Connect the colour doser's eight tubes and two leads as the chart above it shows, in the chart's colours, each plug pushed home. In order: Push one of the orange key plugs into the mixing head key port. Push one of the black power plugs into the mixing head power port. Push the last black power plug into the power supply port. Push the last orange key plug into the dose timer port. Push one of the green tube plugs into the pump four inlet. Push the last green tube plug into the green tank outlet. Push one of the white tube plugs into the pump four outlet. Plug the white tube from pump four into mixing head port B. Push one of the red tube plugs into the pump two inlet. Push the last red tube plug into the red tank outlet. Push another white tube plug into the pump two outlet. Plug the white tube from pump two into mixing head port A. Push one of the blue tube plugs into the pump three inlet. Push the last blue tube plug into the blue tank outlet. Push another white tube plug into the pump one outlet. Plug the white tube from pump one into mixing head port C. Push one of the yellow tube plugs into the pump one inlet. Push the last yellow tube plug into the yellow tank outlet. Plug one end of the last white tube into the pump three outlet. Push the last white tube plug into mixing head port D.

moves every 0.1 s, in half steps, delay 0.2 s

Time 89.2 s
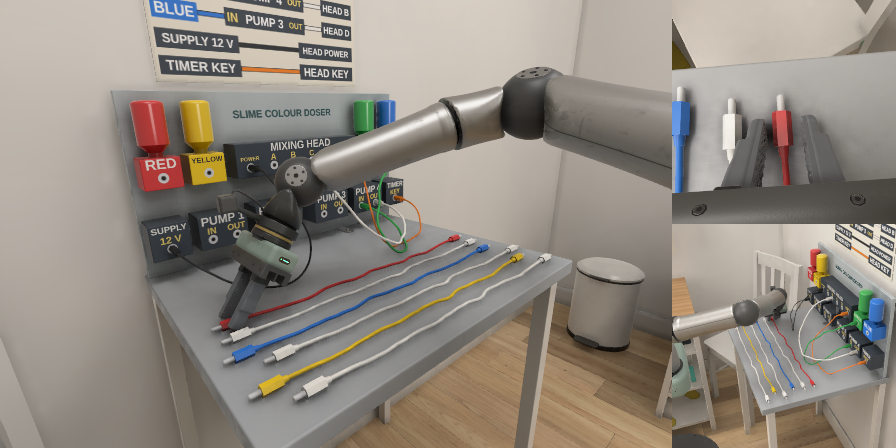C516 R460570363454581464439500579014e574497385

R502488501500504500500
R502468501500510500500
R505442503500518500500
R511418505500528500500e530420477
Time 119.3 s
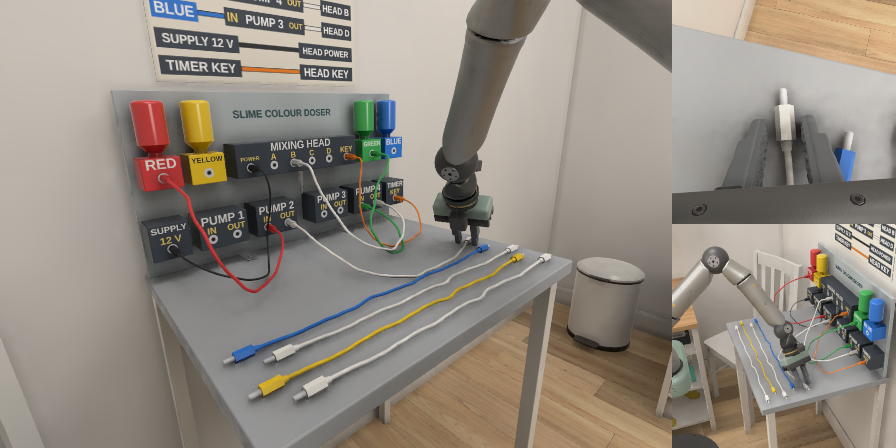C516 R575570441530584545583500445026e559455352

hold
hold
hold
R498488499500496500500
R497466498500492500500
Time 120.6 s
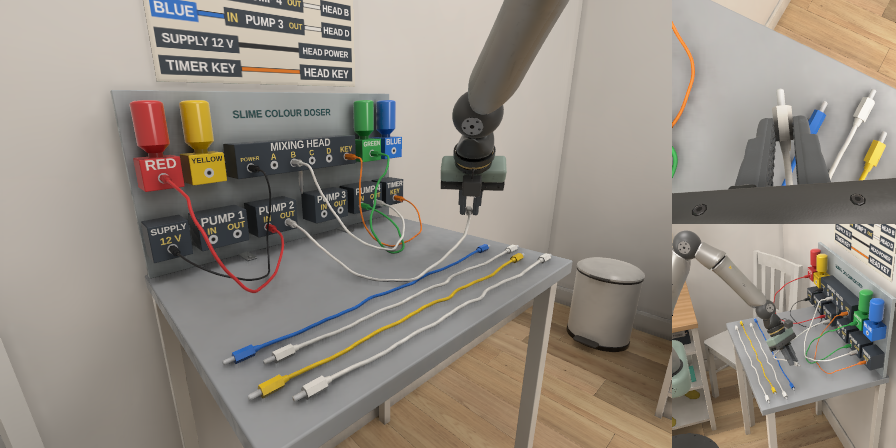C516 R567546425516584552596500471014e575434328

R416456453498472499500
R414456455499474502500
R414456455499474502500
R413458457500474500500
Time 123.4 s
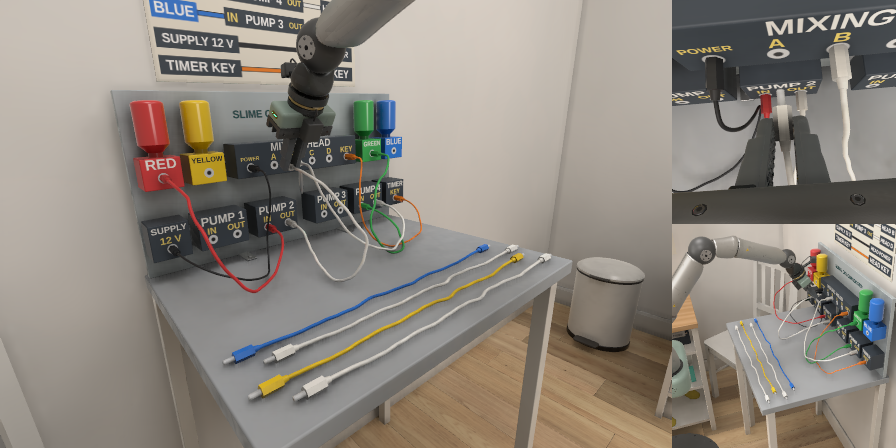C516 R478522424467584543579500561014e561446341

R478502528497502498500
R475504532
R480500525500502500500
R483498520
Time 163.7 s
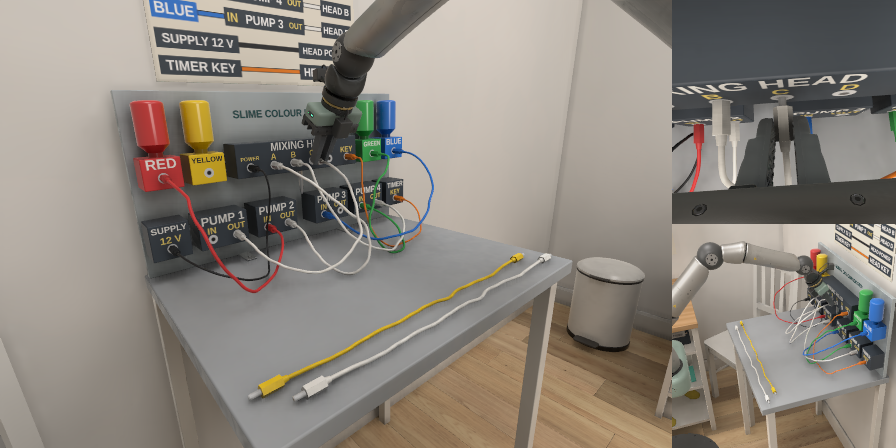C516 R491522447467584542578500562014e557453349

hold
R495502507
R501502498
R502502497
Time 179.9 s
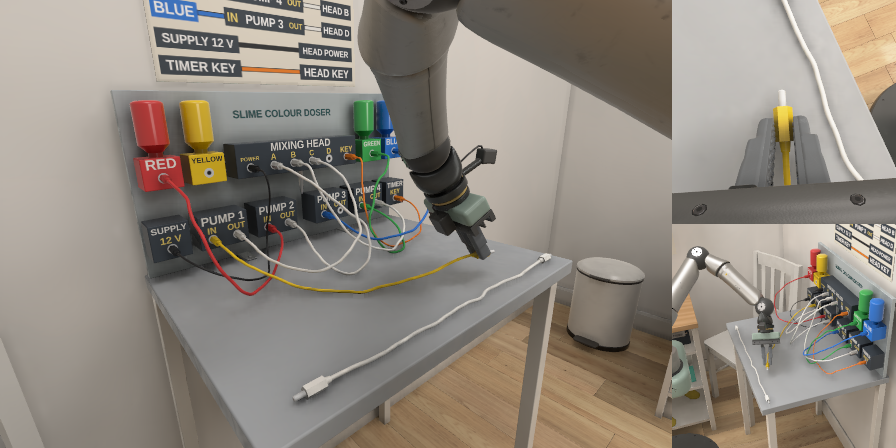C516 R560555396548584524545500411013e519469301

R418458474500462500500
R416460473500462500500
R416458473500464500500
R416458473500462500500
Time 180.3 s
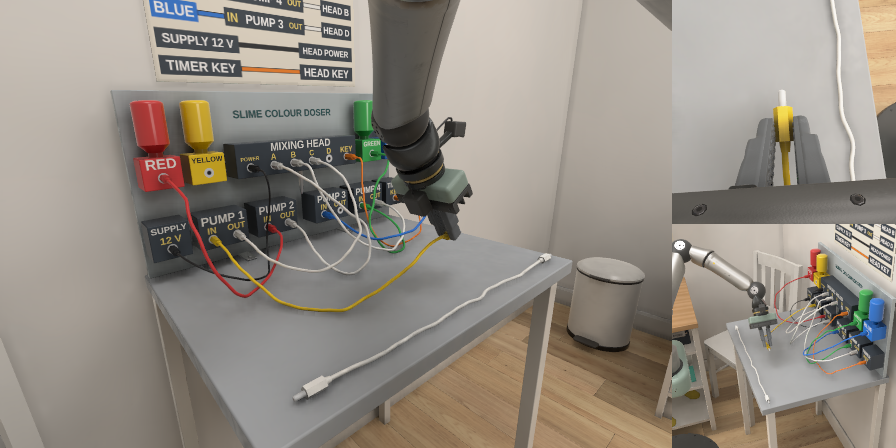C516 R544547391541584536566500425013e524462285

R416458473500462500500
R417458472500464500500
R416458473500464500500
R418460474500462500500
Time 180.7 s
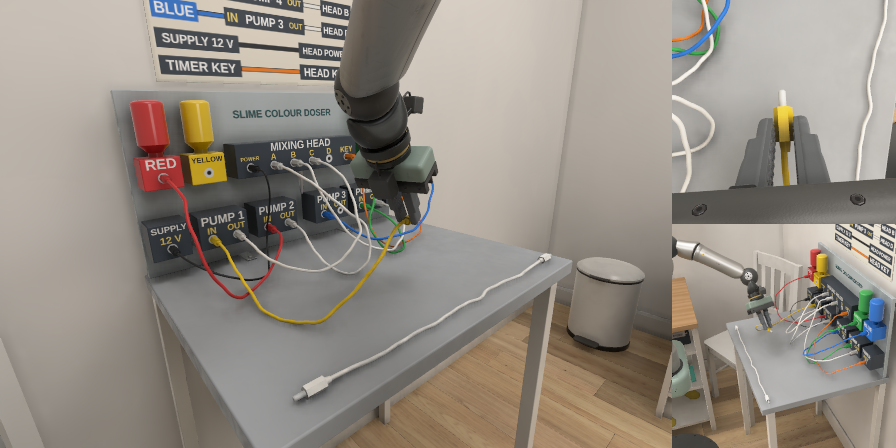C516 R525537385529584546585500447013e531456275

R416458473500462500500
R416460473499462502500
R417462479499462502500
R418468492500464500500
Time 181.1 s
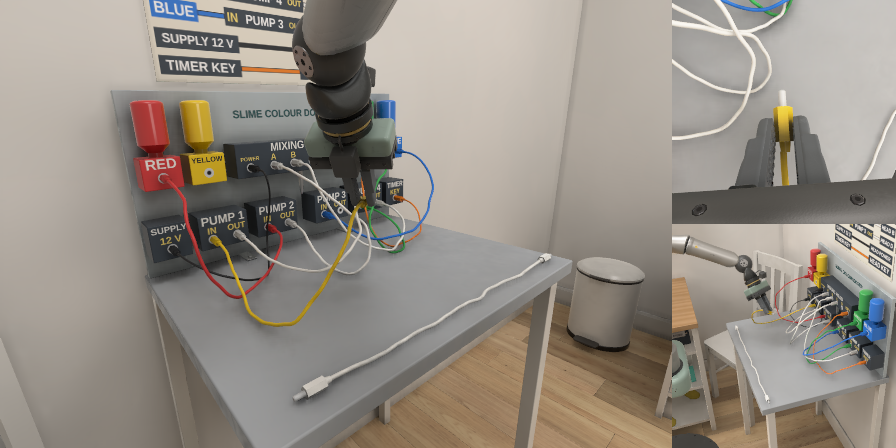C516 R507528379515584553596500474014e538450272

R415474499500464500500
R415482514500462500500
R416486526499460502500
R413492537500462503500
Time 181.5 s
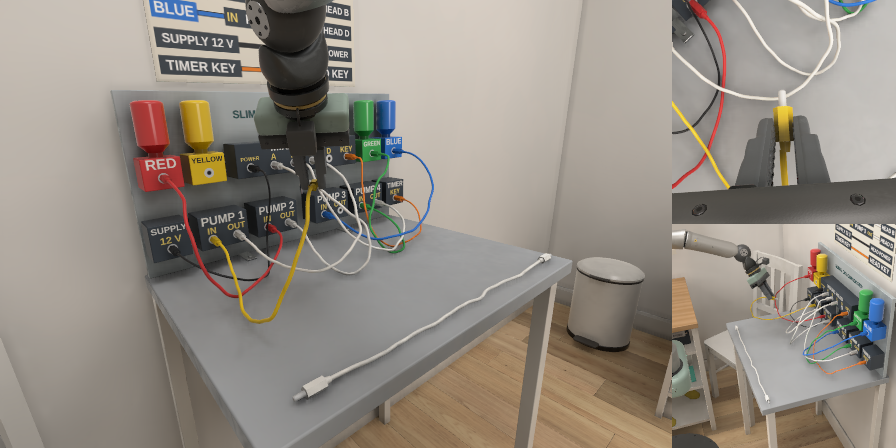C516 R488521378500584554600499502014e540448277

R414496543500462503500e476510562
R416500546500462500500
R421502550500464500500
R431504554500466503500
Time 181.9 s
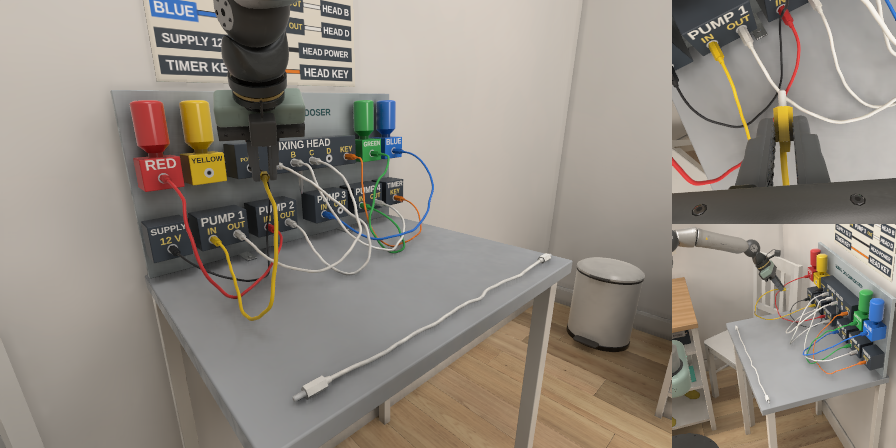C516 R469520386484584552595499531014e535449291

R439508555500466503500
R452508552499472502500
R465508544499478502500
R481506528500486500500
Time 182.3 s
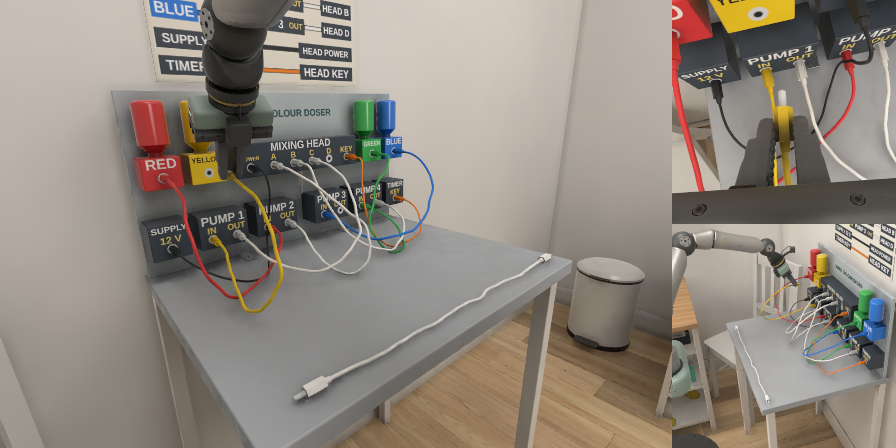C516 R454521398471584546584500554014e531454308

R495502511
hold
hold
hold
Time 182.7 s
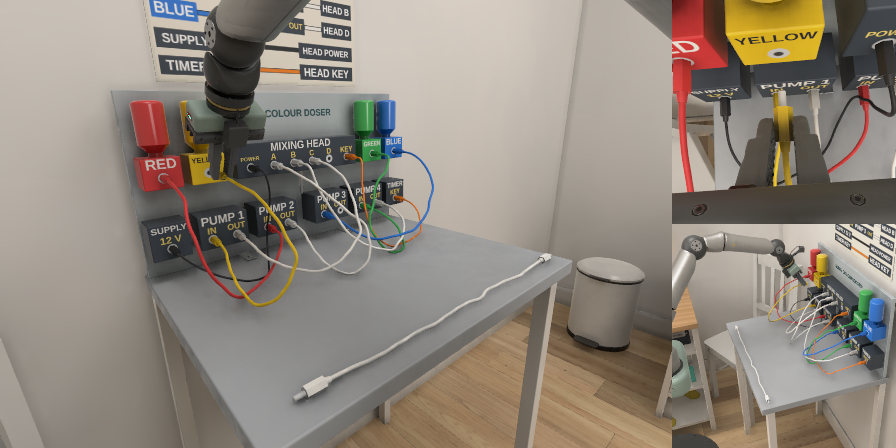C516 R450521403467584543579500561014e531456313

hold
R489502516502498501500
R477502530
R477504533499498502500
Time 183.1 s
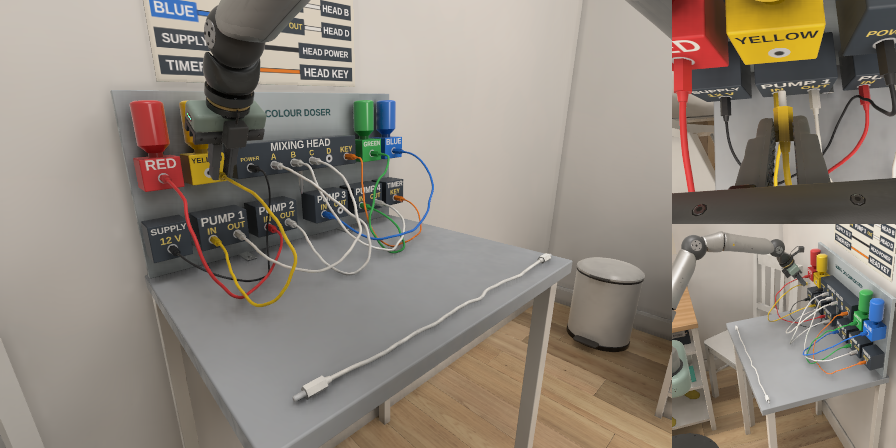C516 R450521403467584543579500561014e530457314

R479500527
R484500523
R485500519
R481500523
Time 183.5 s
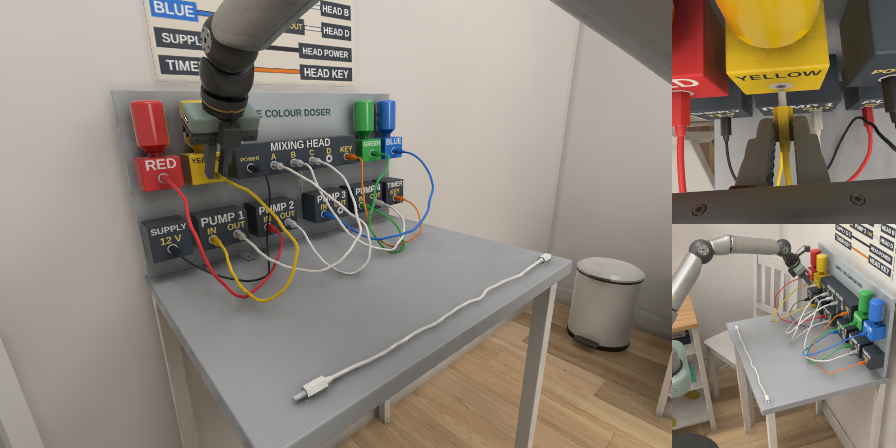C516 R446522410466584542578500562014e527462320

R482500522
R482500522
R491500513
R495500507
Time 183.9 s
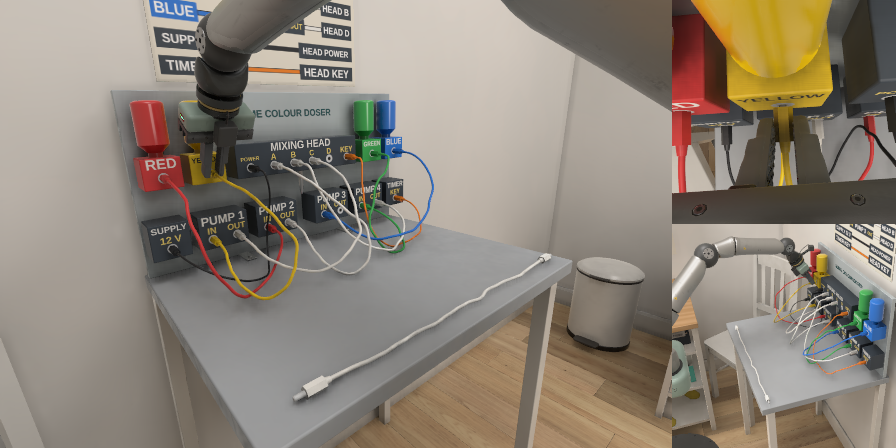C516 R444522412467585541578500562014e526466324

R501500498
R502500497
hold
hold
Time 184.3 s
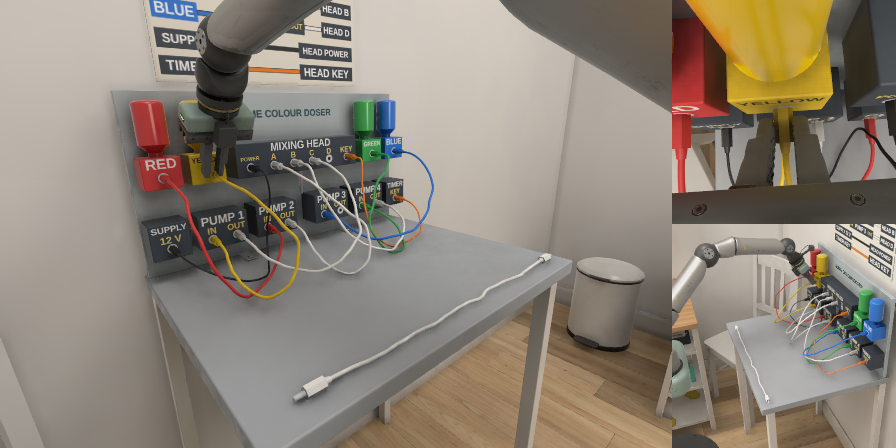C516 R444522412466584542578501562013e527464322

R501500498500500500512
hold
hold
hold
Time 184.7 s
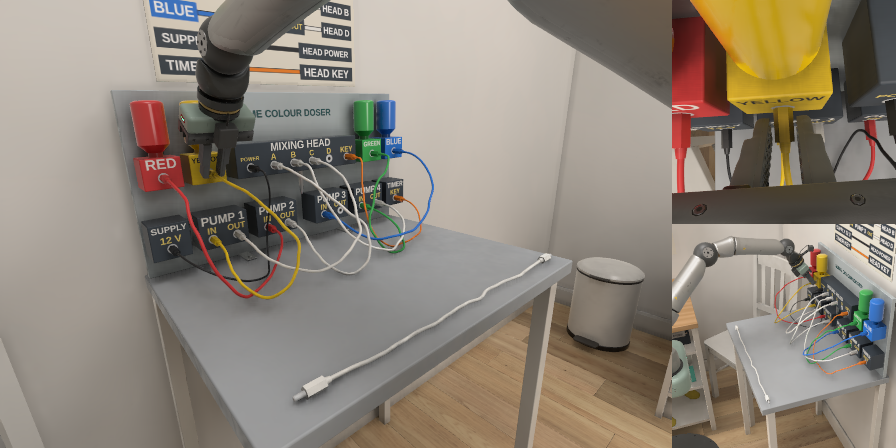C516 R444522412465584543578500562026e527464322

R503496500
R510480490500506500500
R523466482500514500500
R554472479503522500500
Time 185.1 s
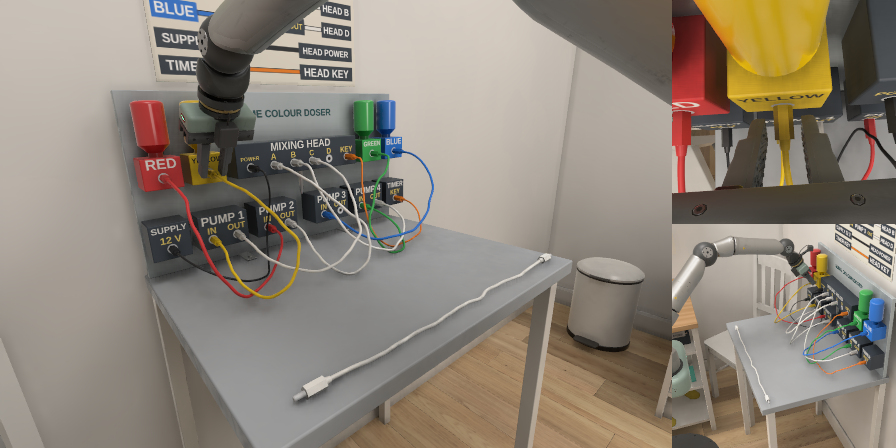C516 R445520411466584543579501561025e527462321

R584488485503528500500e522458437
R602506491500530500500e526462442
R607520497500530500500
R609524501500530500500
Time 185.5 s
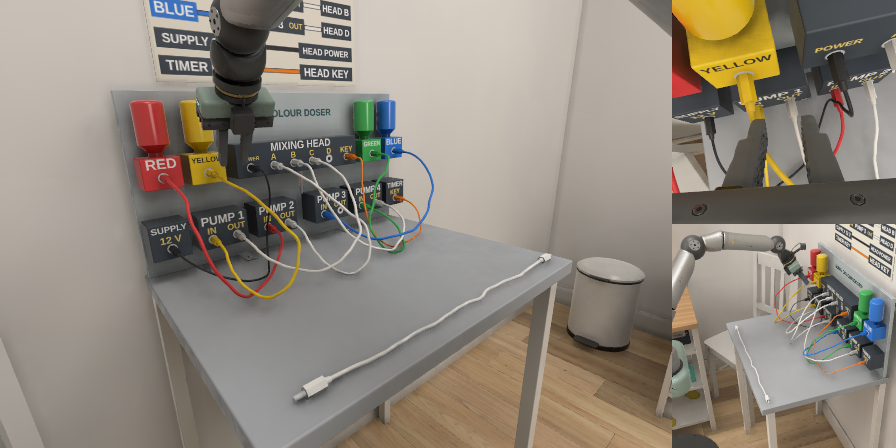C516 R461517407475583550590500545025e532454309

R609524498500530500500
R608526500501530498500
R608526500501530498500
R608526500500530500500
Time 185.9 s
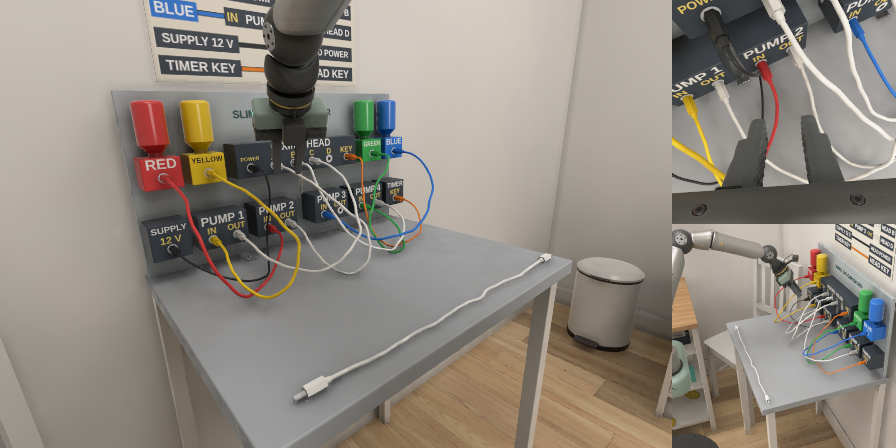C516 R485522407486582555597500523025e538448300

R609524498500530500500
R609524498501530498500
R606524498500530497500e497502481
R608526500500530497500e494504484
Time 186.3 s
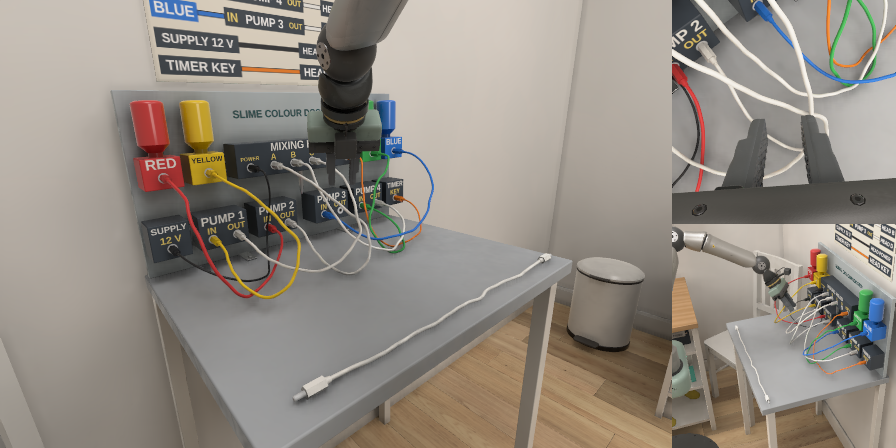C516 R509528407499582557600501501025e541445295

R608526500501530498500e497502491
R608524500500528500500e496502495
R606524498500528500500e494504501
R609524498501530498500e493504507
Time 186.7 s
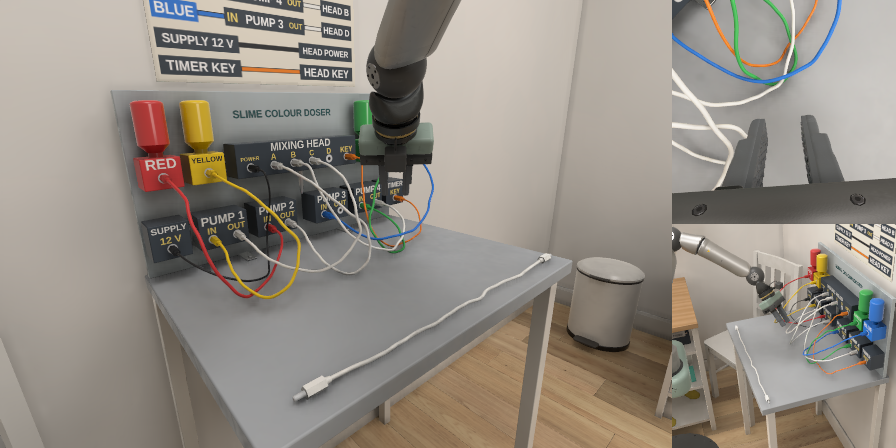C516 R533533406512582556598500478025e540445293

R609524498501530498500
R606524498501530498500
R608524500501530498500
R608524500500528500500
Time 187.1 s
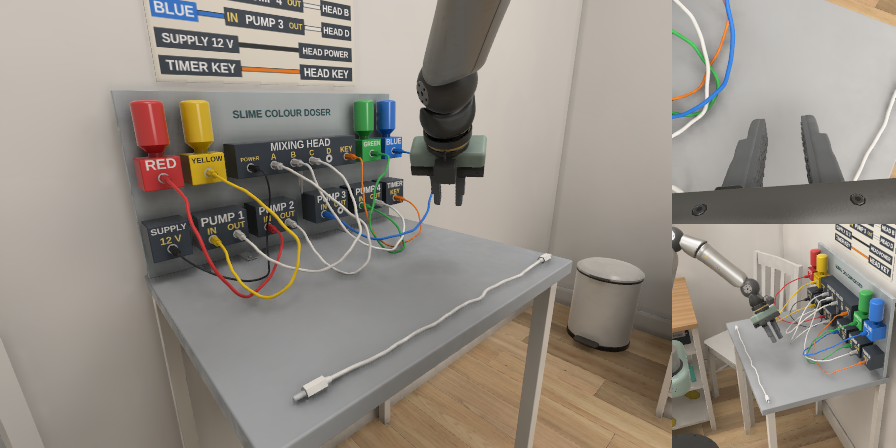C516 R558539406525582552590500457025e539446296

R606524498500528500500
R603528499501530498500
R599534501501530498500
R586550506500530500500
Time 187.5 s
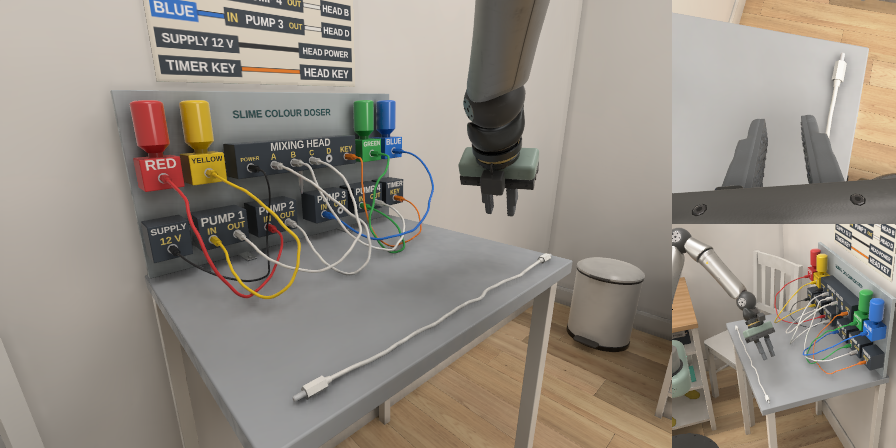C516 R581545405536581546578500438025e538447306

R568562508500528500500
R541560511500522497500
R520550509501516498500
R507530505500508500500
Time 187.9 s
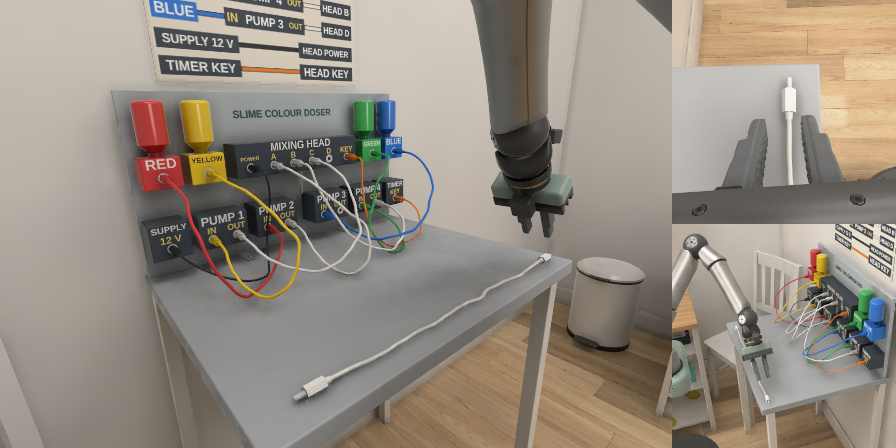C516 R597558407546581537563500422025e535455322

hold
hold
hold
R505512506
R510524510
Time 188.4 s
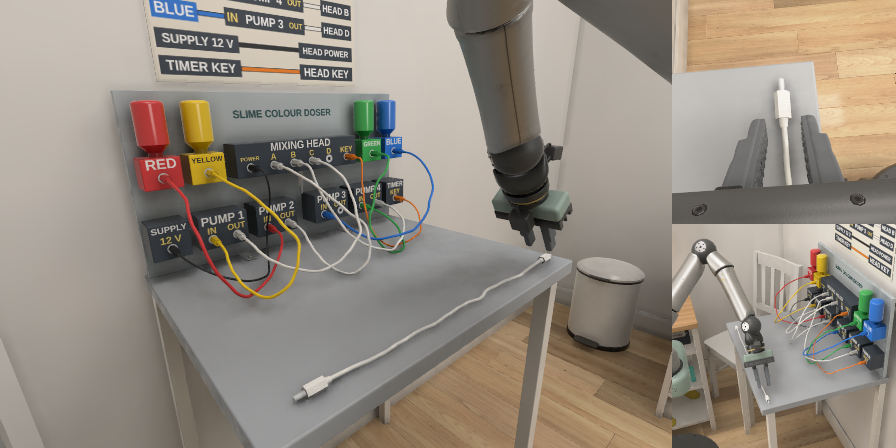C516 R597561407547581536561500421025e533458325

R514530512
R515530513
R514528512
R510520510
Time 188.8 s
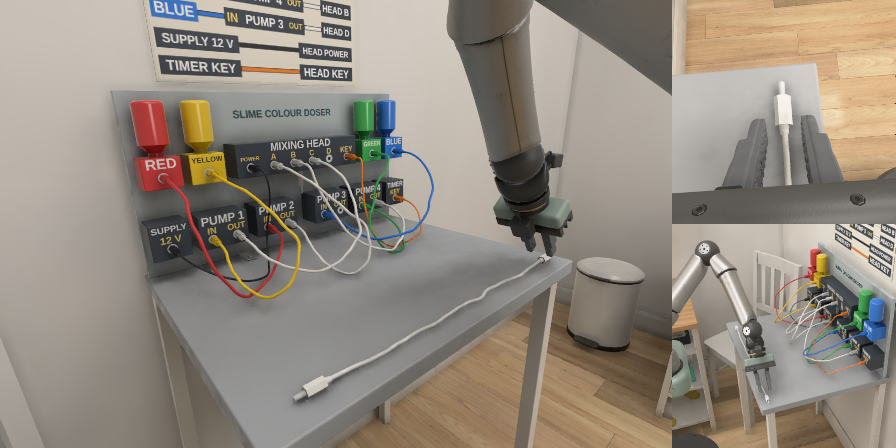C516 R600566410547581535561500421025e535460333

R507512505
R503504502
hold
hold
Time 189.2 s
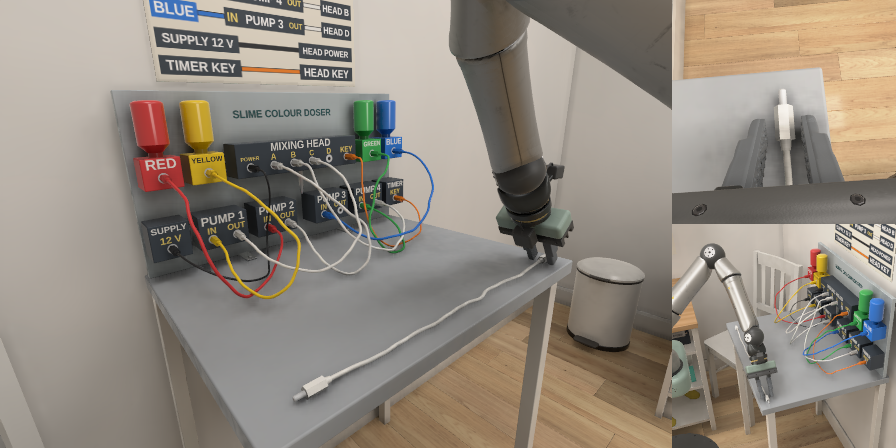C516 R602570411547581536561500421025e536461336

R500500500500500500475
hold
hold
hold
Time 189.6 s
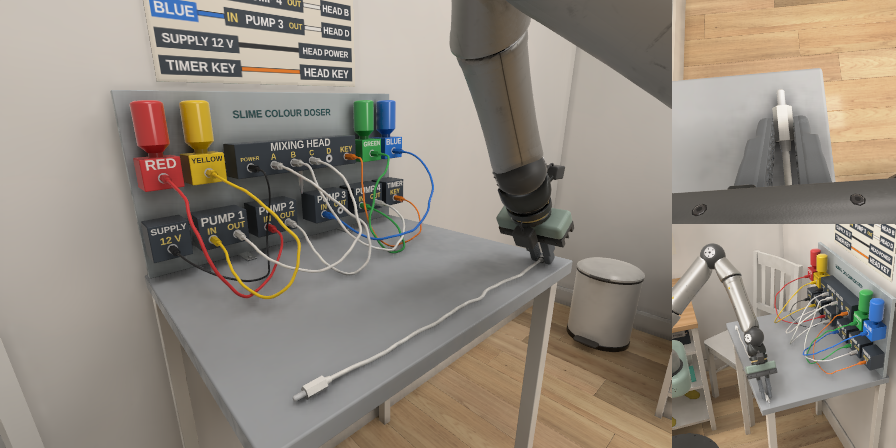C516 R602570411547581536561500421014e536461336

R498488499500496500500
R497468498500488500500
R486452495500480500500
R472444495500474500500
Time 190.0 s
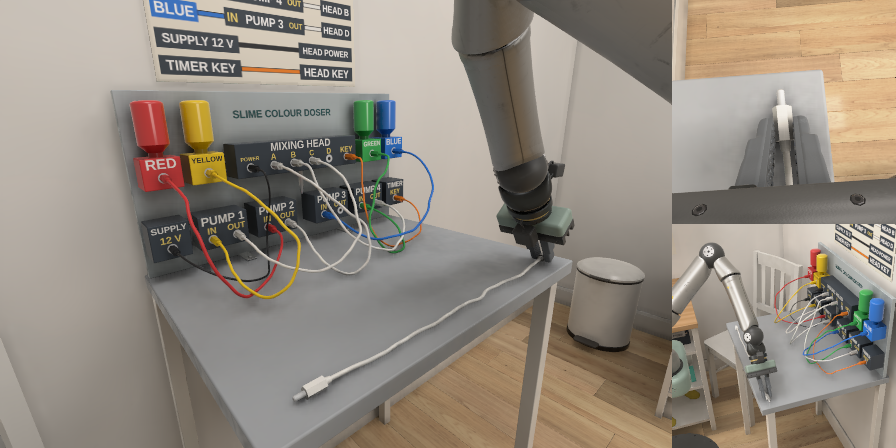C516 R601567411545581538564500423014e538457334

R449450493500468500500
R423466495500466500500
R407478494500466500500
R403482493500464500500
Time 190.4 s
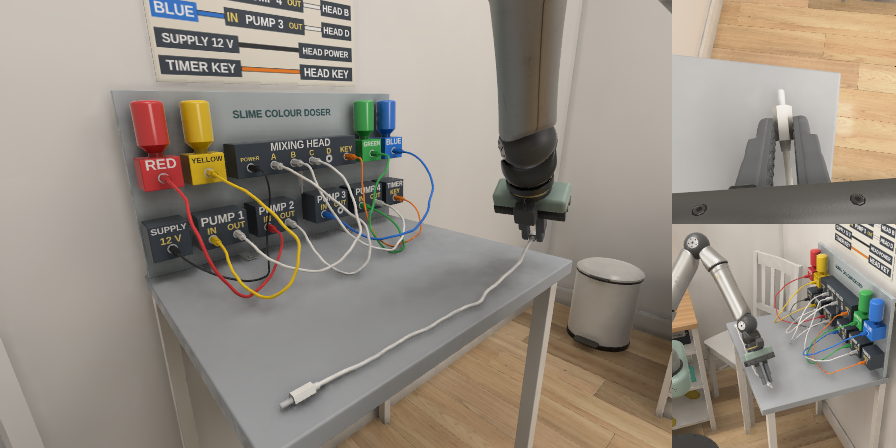C516 R590556410535581547580500440014e544447321

R404482494500464500500
R403482496500464500500
R403482496500464500500
R404482494500464500500
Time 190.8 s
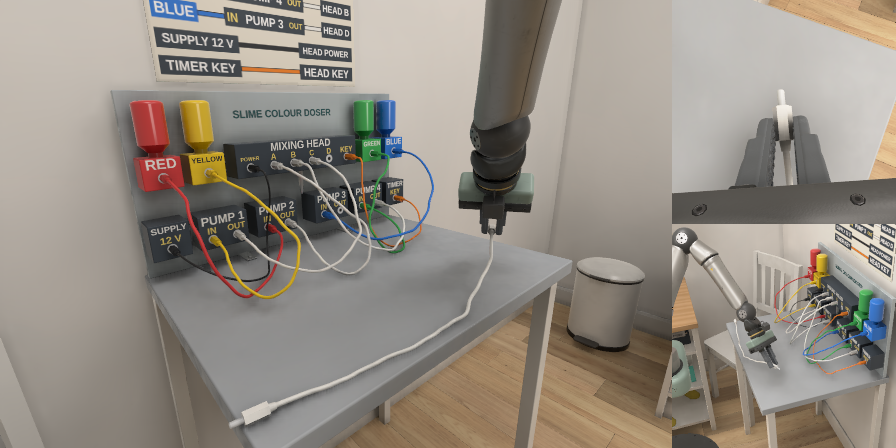C516 R568552409521581555594499465014e545443311

R405484500500464500500
R409486507500466503500
R416492519499466502500
R424498532497464500500
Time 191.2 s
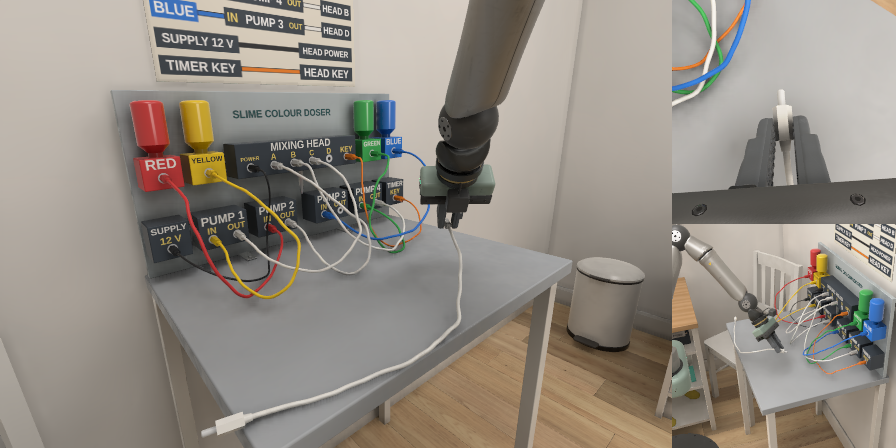C516 R547549409505581559600500491014e549440308

R431502547493464500500
R439504560490466500500
R444508570490466500500
R447512575493464500500
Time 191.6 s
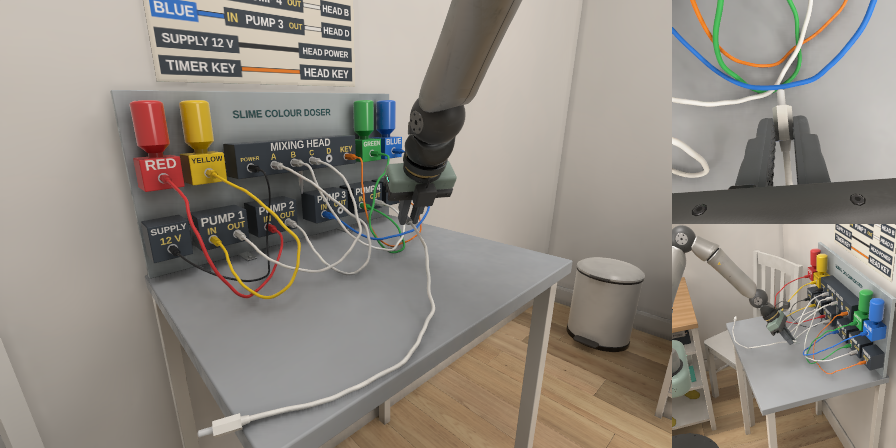C516 R532549419491584554598499518014e556440322

R448514578497464500500
R449514577500466503500
R455514571505470503500
R465512564510474507500
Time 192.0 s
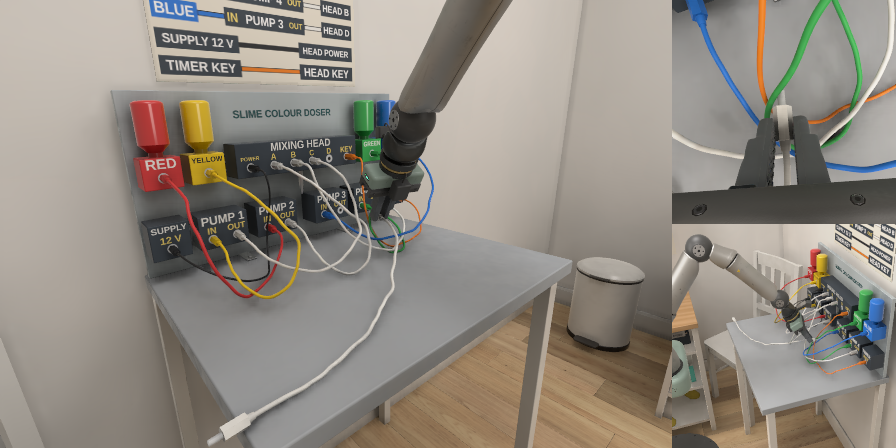C516 R520552436478585547590500543014e563446343

R469508554511476508500
R476506549507480505500
R483506535502486501500
R494504515
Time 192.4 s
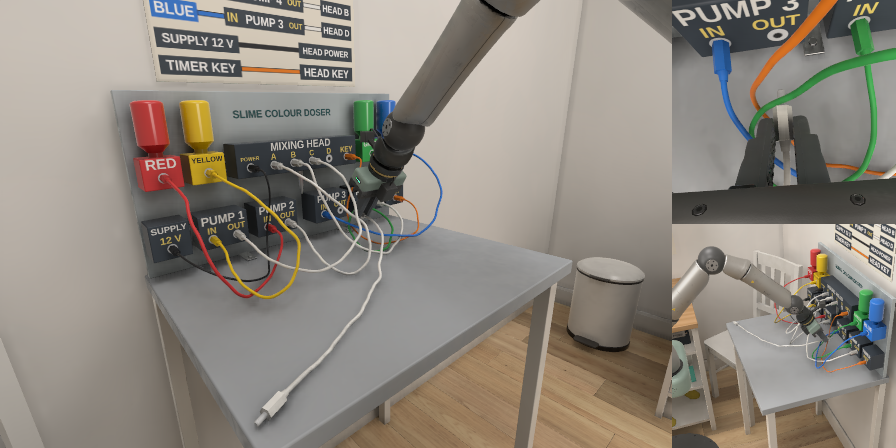C516 R513553448466581547581500559014e569453356

hold
R500502500
hold
hold
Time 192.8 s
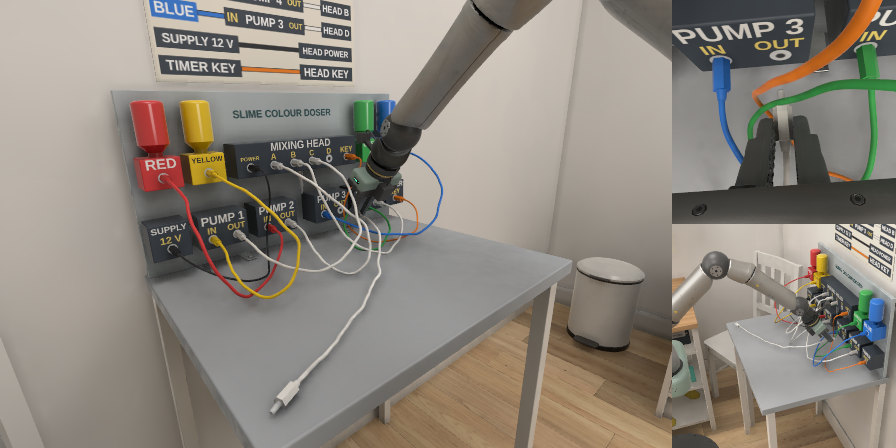C516 R512554450464581547579500561014e570455358

hold
hold
R508508510
R513514516
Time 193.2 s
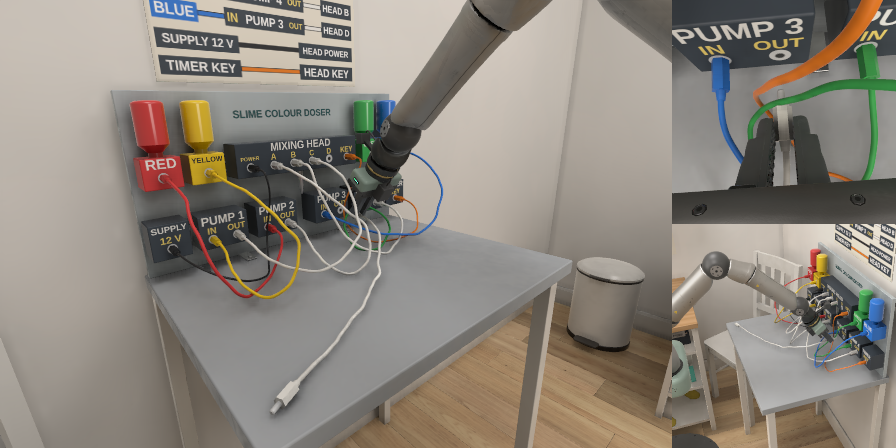C516 R512554450464581547579500561014e570455359

R500502507
R486488492
R487488491
hold
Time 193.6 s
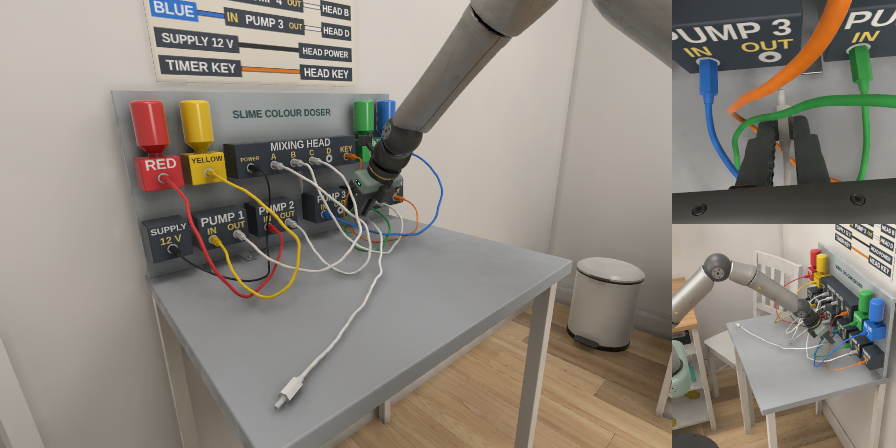C516 R511554451464581547579500561014e570456359

hold
hold
R490502515
R482502529498502499500
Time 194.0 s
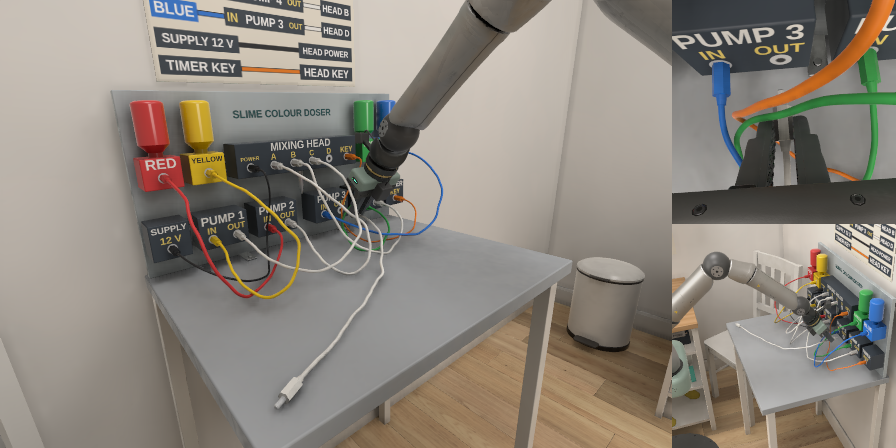C516 R511554451464581547579500561014e569456359

R481504528
R482500522
R485500521
R483500520
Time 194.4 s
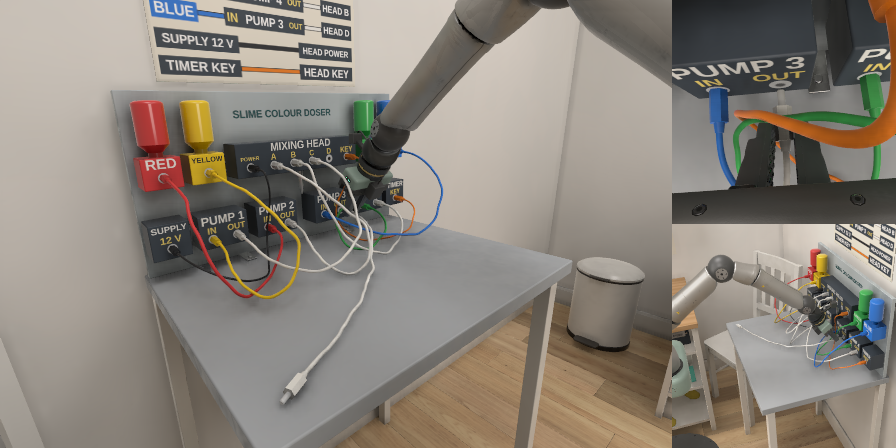C516 R507554457465582546580500560014e566460362

R481500523
R482500522
hold
R490500515
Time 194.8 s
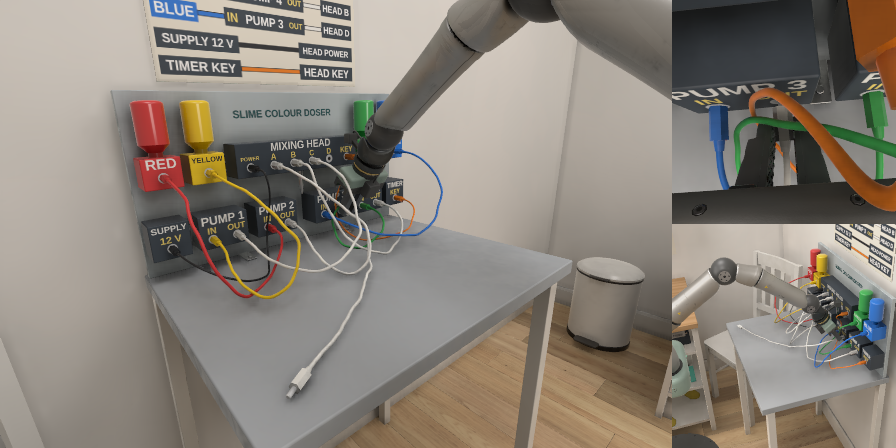C516 R505554459466583545580500560014e564463363

R495500507
R501500498
R502500497
hold
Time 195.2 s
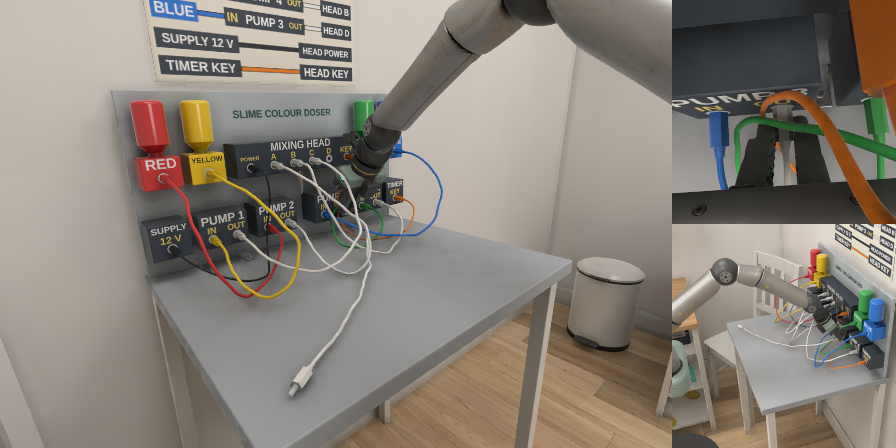C516 R505555459466582546580500560014e564463363

R501498498
hold
R501498498500500500512
hold
hold
